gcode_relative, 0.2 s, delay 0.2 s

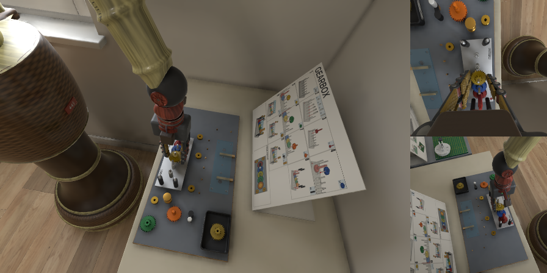R 574 -119 63, -1 0 -100, -99 11 1, 42. Base. Camera 661 -419 606, 0 57 -82, 99 8 6

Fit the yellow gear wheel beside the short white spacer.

G91 G1 X0.0 Y0.0 Z0.0 A0.0 B0.0 C0.0 S54.0
